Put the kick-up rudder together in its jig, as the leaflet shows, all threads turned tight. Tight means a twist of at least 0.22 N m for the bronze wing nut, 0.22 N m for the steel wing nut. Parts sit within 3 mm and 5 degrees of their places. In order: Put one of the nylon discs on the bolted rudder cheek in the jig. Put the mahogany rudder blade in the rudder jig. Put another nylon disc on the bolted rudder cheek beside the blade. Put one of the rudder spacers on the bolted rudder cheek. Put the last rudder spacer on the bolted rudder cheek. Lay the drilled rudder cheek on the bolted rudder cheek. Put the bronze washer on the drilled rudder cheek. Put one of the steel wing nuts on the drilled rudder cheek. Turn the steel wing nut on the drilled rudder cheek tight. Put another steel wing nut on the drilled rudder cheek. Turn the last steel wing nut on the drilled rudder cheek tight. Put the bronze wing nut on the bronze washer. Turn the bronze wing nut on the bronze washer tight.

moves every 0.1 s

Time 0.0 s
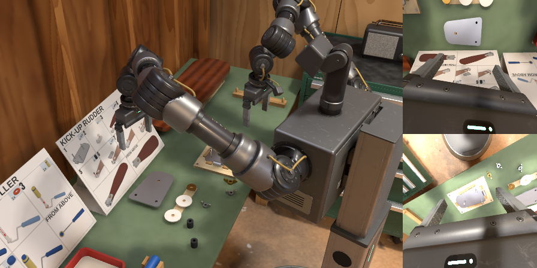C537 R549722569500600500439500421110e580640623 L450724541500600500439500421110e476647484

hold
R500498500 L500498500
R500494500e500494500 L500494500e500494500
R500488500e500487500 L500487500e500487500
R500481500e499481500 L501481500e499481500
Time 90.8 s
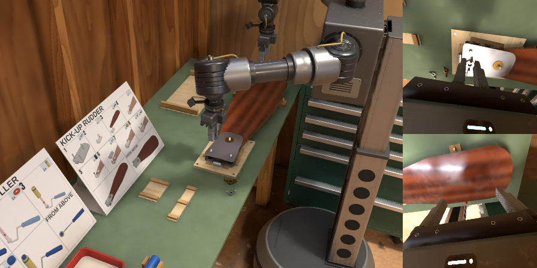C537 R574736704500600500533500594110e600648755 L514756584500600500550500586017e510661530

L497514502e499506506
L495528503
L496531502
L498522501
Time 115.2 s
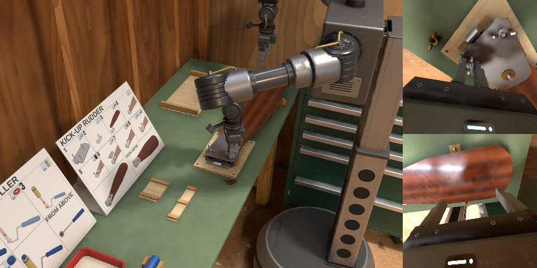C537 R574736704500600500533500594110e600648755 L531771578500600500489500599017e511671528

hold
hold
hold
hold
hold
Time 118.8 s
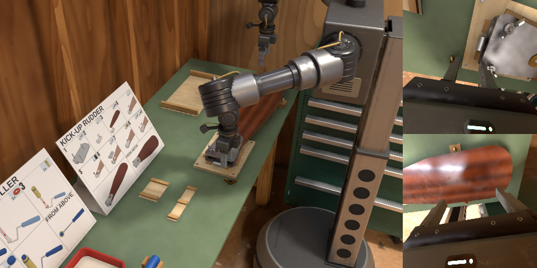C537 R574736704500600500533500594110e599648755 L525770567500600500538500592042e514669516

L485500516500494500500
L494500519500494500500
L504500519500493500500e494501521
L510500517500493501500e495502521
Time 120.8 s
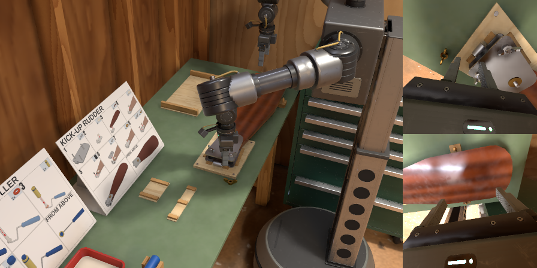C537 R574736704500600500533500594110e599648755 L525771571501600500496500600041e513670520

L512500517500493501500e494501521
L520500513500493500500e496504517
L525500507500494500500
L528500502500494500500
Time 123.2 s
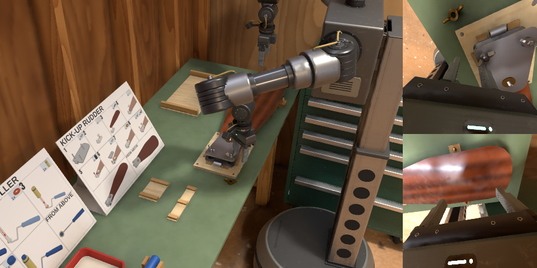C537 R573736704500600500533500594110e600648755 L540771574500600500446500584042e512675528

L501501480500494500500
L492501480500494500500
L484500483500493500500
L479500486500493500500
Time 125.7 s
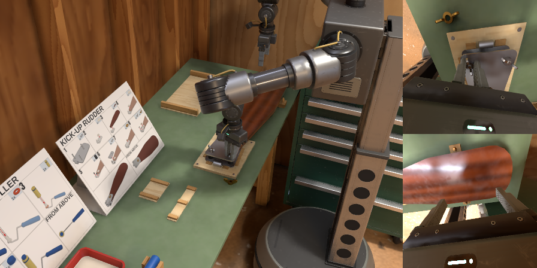C537 R574736704500600500533500594110e599648755 L530772577500600500429500571017e512674527

L501500500500541500500
L501500500500549500500e498494503
L501500499500550500500
L501500499500551500500
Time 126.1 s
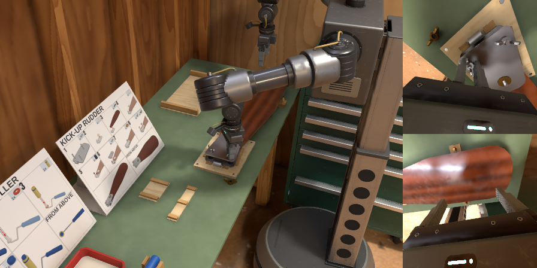C537 R574736704500600500533500594110e599648755 L530772578500600500482500598017e511672528

L501500499499552500500
L501500498499551500500
L501500498500549500500
L501500497500543500500e500496502
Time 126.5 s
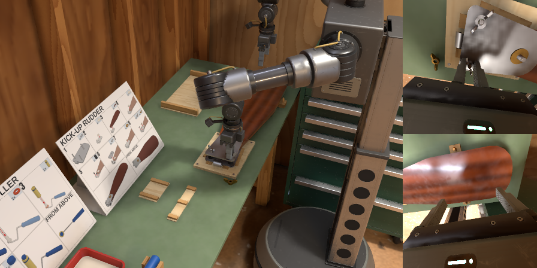C537 R574736704500600500533500594110e600648755 L530772578500600500549500587017e511671529

L501500497499536500500
L501500497499528500500
L500500497499521500500
L500500497499515500500
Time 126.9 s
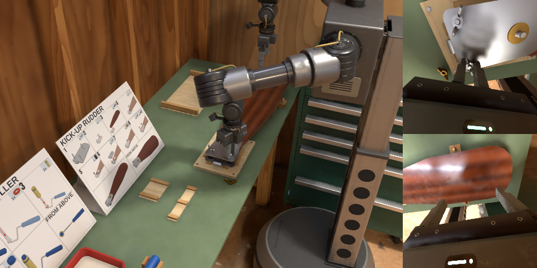C537 R574736704500600500533500594110e599648755 L530772578500600501577500564017e511670529

L500500497499511500500
hold
L500500497499504500500
hold
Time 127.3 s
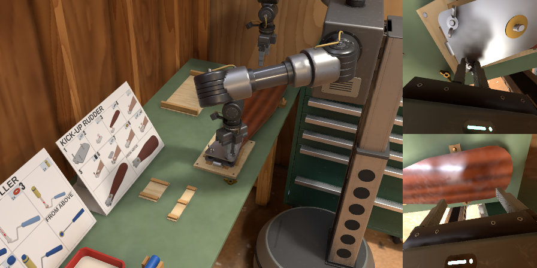C537 R574736704500600500533500594110e599648755 L530772578500600500584500555017e511670529

L500500497499503500500
hold
hold
L500500497499502500500
hold
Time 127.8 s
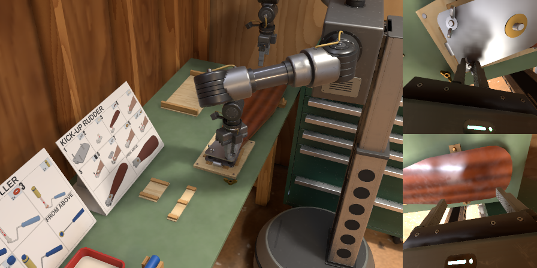C537 R574736704500600500533500594110e599648755 L530772578500600501585500553017e511670529

hold
L500500499500500500500
hold
hold
hold
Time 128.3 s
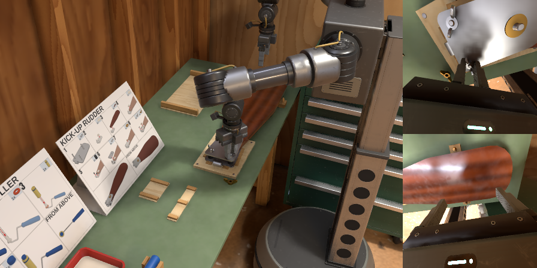C537 R574736704500600500533500594110e599648755 L530772578500600501584499554017e511670529

L500500500500500500500
hold
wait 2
L500500500500501500525
hold
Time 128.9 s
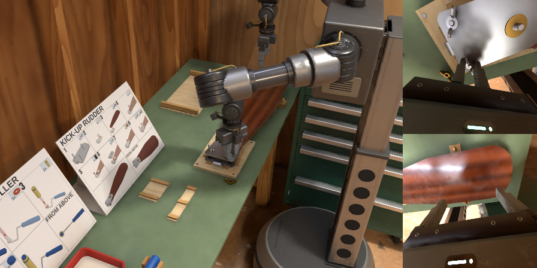C537 R574736704500600500533500594110e599648755 L530772578500600501584499554026e511670529

hold
L500500500500500500500
L500499500
L500485498499501501500
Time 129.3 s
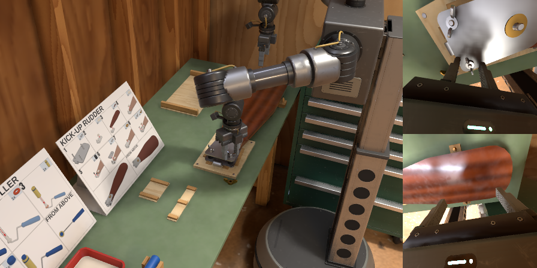C537 R574736704500600500533500594110e599648755 L530771578500600501584499554042e511670529

L500470494499498501500
L500464482499483500500
L500469468500465499500
L499482458500452500500e514484453
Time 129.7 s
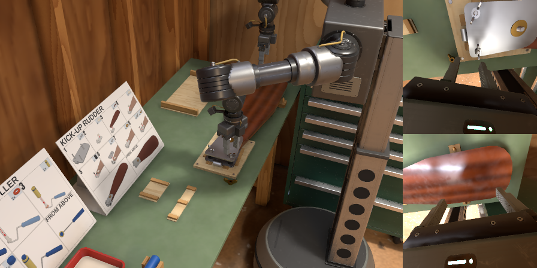C537 R574736705500600500533500594110e599648755 L530759569500600500564500576042e512661521

L498498455500448500500e518494454
L498519459500452500500
L499536465500459499500
L500541478499475500500
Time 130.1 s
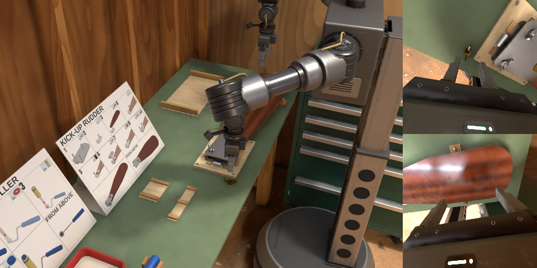C537 R574736704500600500533500594110e600648755 L529767554500600500508500600042e519664504

L500536490499489500500
L500522499
L500509501
L500501501
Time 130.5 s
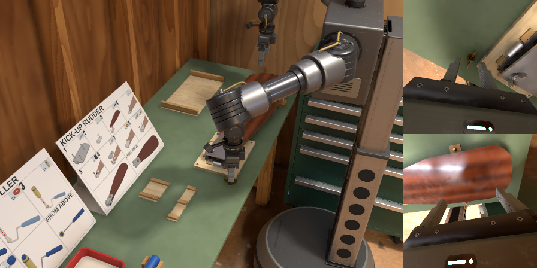C537 R573736704500600500533500594110e600648755 L529775553500600499503501600042e520671503

hold
hold
L500502500500510500483
L500505501500518500500
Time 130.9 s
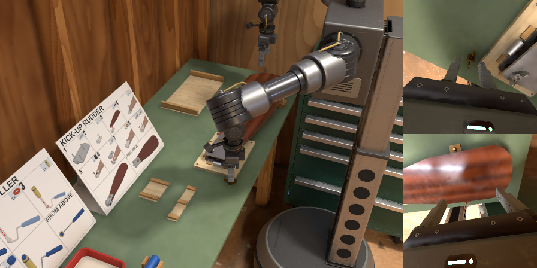C537 R574736704500600500533500594110e600648755 L529775553500600499507501600040e520671503

L500507501500517500500
L499508501500510500500
L500509500
L500510500501502500500
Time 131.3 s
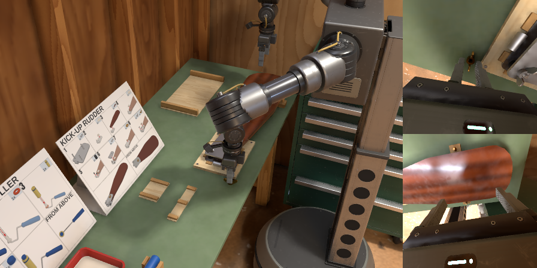C537 R574736704500600500533500594110e600648755 L529779553500600499524501597025e520673504

L500507500
hold
hold
hold
L501502501
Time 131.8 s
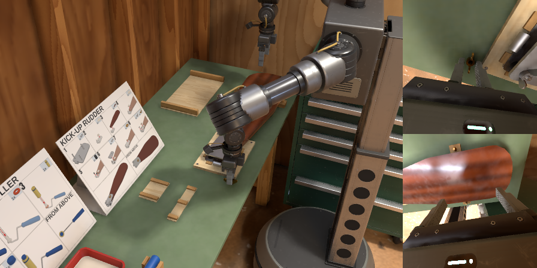C537 R574736704500600500533500594110e600648755 L529780553500600500525500597025e521675504

L501504501
L501507501
L500507500
L500505500
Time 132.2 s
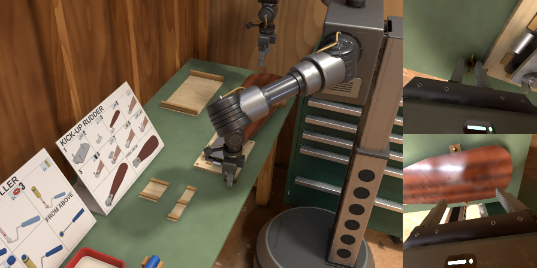C537 R574736704500600500533500594110e600648755 L529783553500600500524500597025e521676505

hold
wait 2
L500500500500500500475
hold
hold
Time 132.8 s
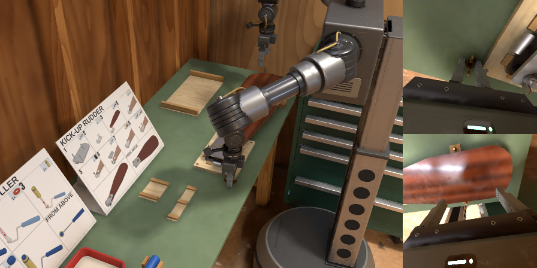C537 R574736704500600500533500594110e600648755 L529783554500600500524500597019e521677505

hold
hold
hold
L501492500e498492502
L501478500
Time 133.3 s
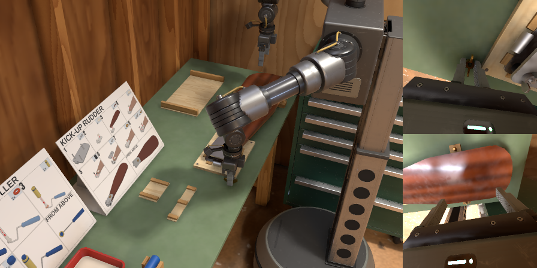C537 R573736704500600500533500594110e600648755 L529781554500600500525500597019e521676505

L500461501
L500448501
L501445510
L502453525
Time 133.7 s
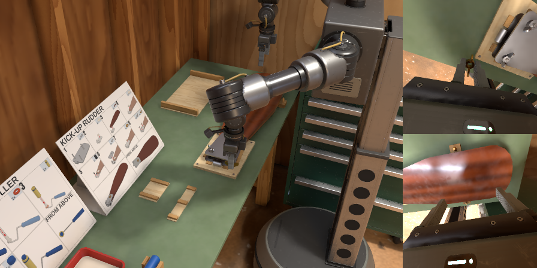C537 R574736704500600500533500594110e599648755 L530762556500600501524499597019e520664503

L503469541e477477547
L504485552
L505496557
L505500558
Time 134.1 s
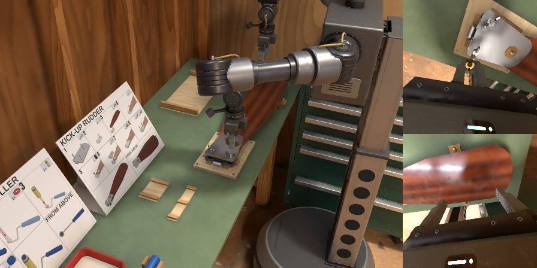C537 R573736705500600500533500594110e600648755 L531756576500600499524501597019e511658524

L505500557
L505500556
L505500551e496498556
L504500542e499497545
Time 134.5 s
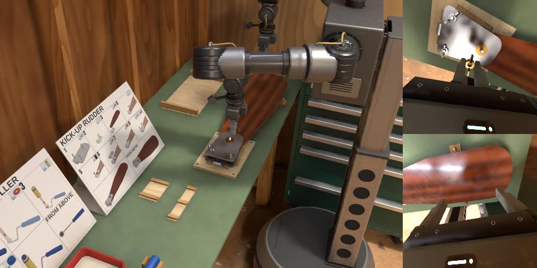C537 R573736704500600500533500594110e600648755 L534756597500600499524500597019e508659548

L502499528e502499529
L502500512
L501500502
hold
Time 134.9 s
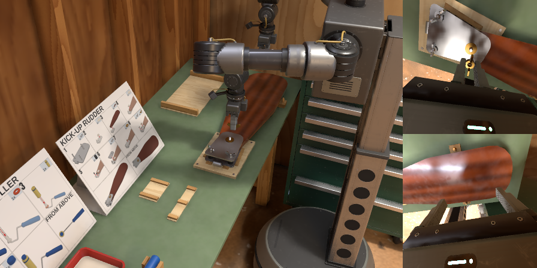C537 R574736704500600500533500594110e599648755 L534756603500600500524500597019e509659556

hold
L494512501
L489524503
L490528501
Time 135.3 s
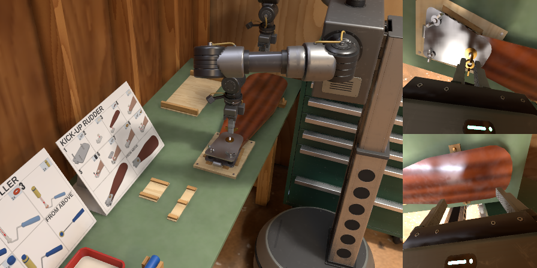C537 R574736704500600500533500594110e599648755 L532762603501600499524500597019e509662555

L495522500
L500513499
hold
hold
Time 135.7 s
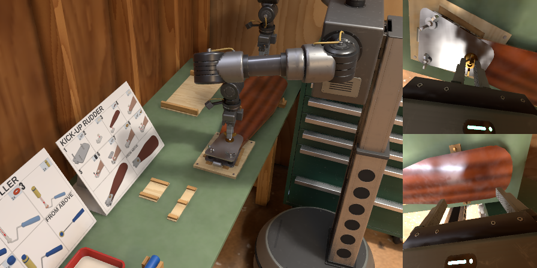C537 R574736704500600500533500594110e599648755 L531767603500600500524500597019e509667555

hold
hold
L499501500
L500502500
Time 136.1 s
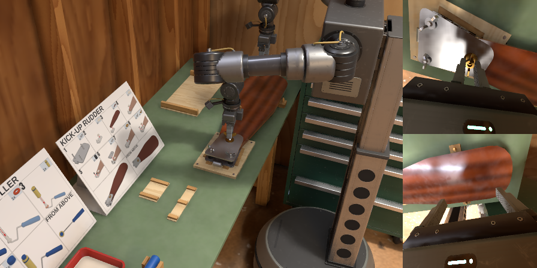C537 R573736704500600500533500594110e599648755 L531767603500600500525500597019e509667555

L500504500
L500505500
L500505499
L500505499
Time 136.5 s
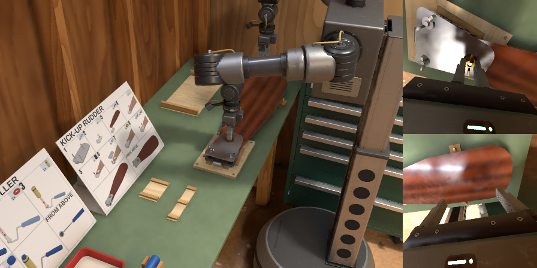C537 R574736704500600500533500594110e599648755 L531769604500600500525500597019e509669556

L500504499
L500502499
L500500499
hold
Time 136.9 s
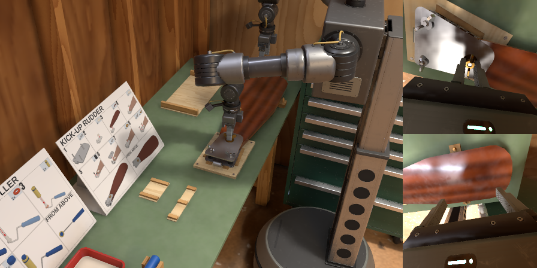C537 R574736704500600500533500594110e599648755 L531769604500600500524500597019e509669555

hold
hold
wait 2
L500500499499513500500
L500501499499526501500
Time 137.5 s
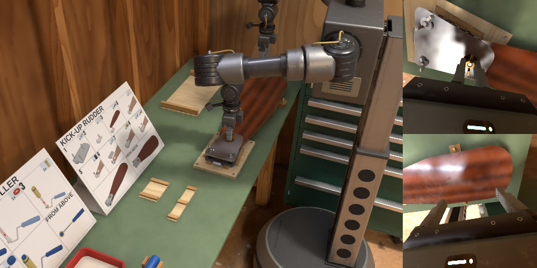C537 R574736704500600500533500594110e599648755 L531769604500600500525500597019e509669556

L500501499500533501500
L500501499500534500500
L500501499500534500500
L500501499500532500500
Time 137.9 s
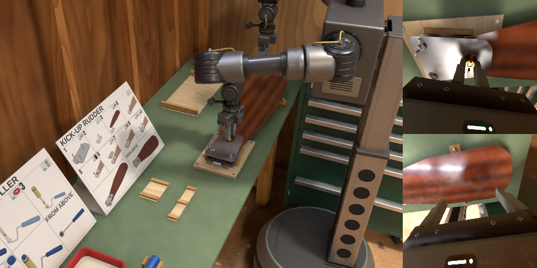C537 R574736704500600500533500594110e599648755 L531769604500600500569500573019e509668557

L500501499500521500500
hold
hold
hold
L500501498500500500529
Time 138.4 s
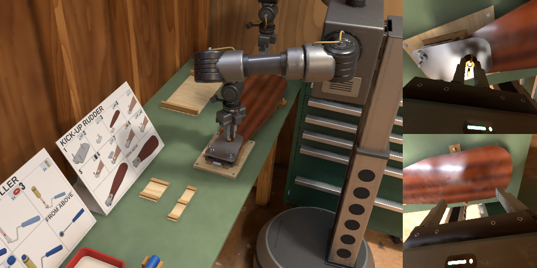C537 R574736704500600500533500594110e599648755 L531769604500600500581500559019e509667557

hold
hold
L500500500
hold
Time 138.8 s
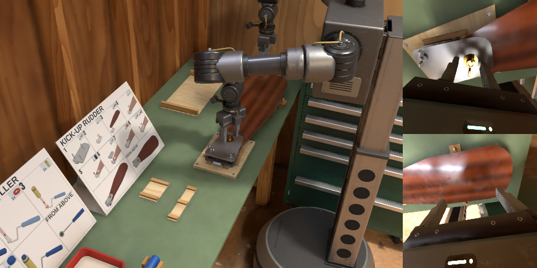C537 R574736704500600500533500594110e599648755 L531770603500600500581500559048e509667557

hold
L499499507499499500500e500495509
L497498518499496500500
L499497525500494500500
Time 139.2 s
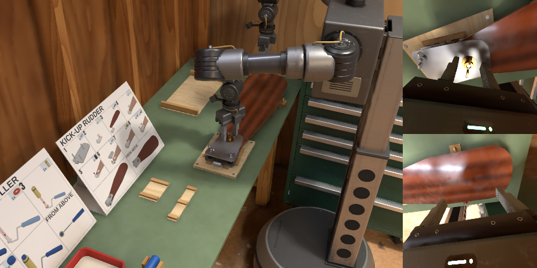C537 R574736704500600500533500594110e599648755 L531769606500600500580500560048e510666560

L504498524500494500500
L510500519500494500500
L515500514500494501500
L519500506501493500500
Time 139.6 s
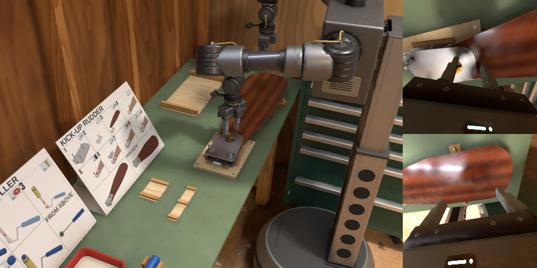C537 R573736704500600500533500594110e599648755 L534769614499600499574501567048e511667568

L521500497500493500500
L520500488500494500500
L519500483500494500500
L512500479500494500500
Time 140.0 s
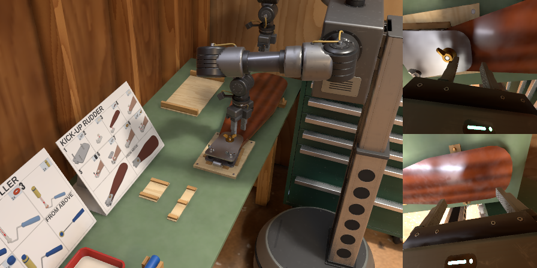C537 R573736704500600500533500594110e599648755 L541769611499600500568501573047e511669568

L502501478500493500500
L492501481500493500500
L486501485500494499500
L481500492500494499500
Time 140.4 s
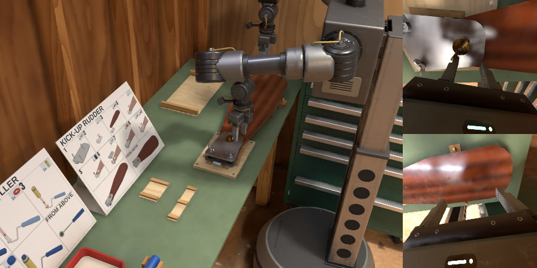C537 R574736704500600500533500594110e599648755 L540769604499600500562500579047e510670560

L476500501499493500500e498494493
L474500510499493500500e499493502
L476500516500494501500
L482500520500494501500
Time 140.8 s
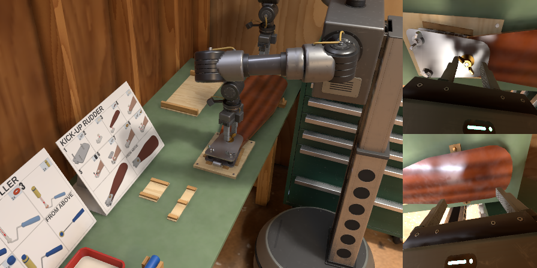C537 R574736704500600500533500594110e599648755 L531769606500600499554501584048e510668559

L492500522500494500500
L502500521500494500500
L509500518500494500500
L516500513501494500500
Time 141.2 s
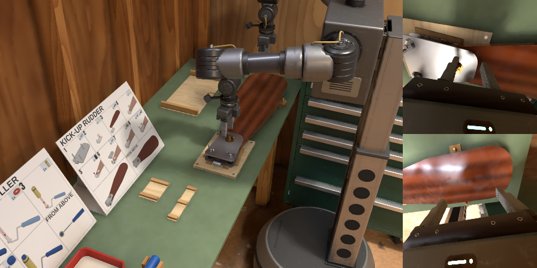C537 R573736704500600500533500594110e599648755 L530769614500600499547501588048e511669566

L522500504501493500500
L524500495500493500500
L524500489500494500500
L518500485500494500500
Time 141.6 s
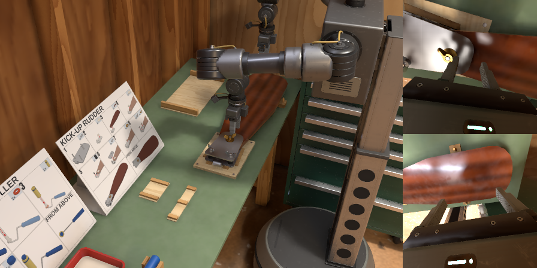C537 R573736704500600500533500594110e599648755 L538769614500600500539501592047e511671568

L510500481500494500500
L499500480500493500500
L491501480500493500500
L484501485499493500500
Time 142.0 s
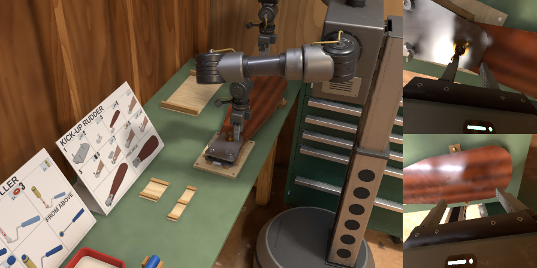C537 R574736704500600500533500594110e600648755 L539769607499600500530500595047e510672562

L477500492499494500500e497493486
L473500501500494500500e498492492
L472500507500494500500
L477500512500494500500
